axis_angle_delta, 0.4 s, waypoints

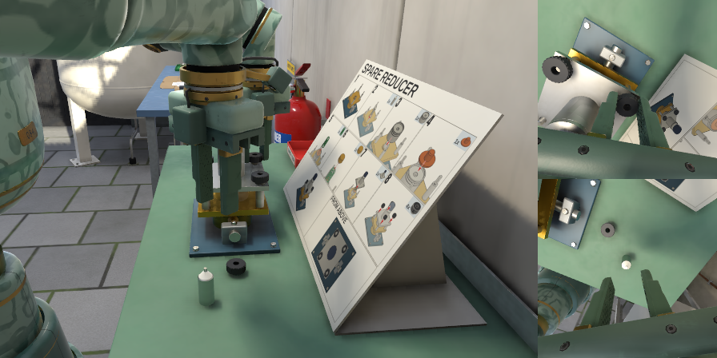R 422 -188 1006, 0 0 -100, 63 -77 0, 35. L 490 55 975, 0 1 -100, 96 29 0, 26. Base. Camera 420 -661 1225, 12 92 -38, 99 -13 2

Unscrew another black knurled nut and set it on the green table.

right position: 0.0 0.0 0.0
left position: 0.0 0.0 0.1; rotation: -0.01 -0.01 1.00 56.5; gripper: 0.0
base: 0.0 0.0 0.0
